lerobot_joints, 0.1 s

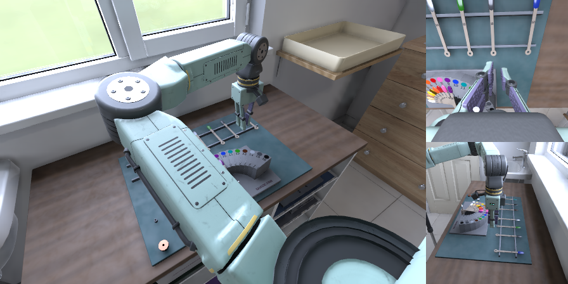R joints -14 105 91 95 75 88 106, 666 -295 106, -1 0 -100, -10 -99 0, 14. Torso joints 609. Base. Camera 273 91 546, 60 -38 -70, -57 -82 -3
{"j1.pos": -14.5, "j2.pos": 104.8, "j3.pos": 91.3, "j4.pos": 94.9, "j5.pos": 74.7, "j6.pos": 87.8, "j7.pos": 105.9, "grip.pos": 12, "t1.pos": 609.4, "forward.pos": 0.0, "left.pos": 0.0, "turn_left.pos": 0.0}

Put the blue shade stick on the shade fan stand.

{"j1.pos": -6.1, "j2.pos": 103.1, "j3.pos": 93.8, "j4.pos": 82.7, "j5.pos": 76.5, "j6.pos": 88.1, "j7.pos": 109.2, "grip.pos": 12, "t1.pos": 609.4, "forward.pos": 0.0, "left.pos": -0.1, "turn_left.pos": 0.0}
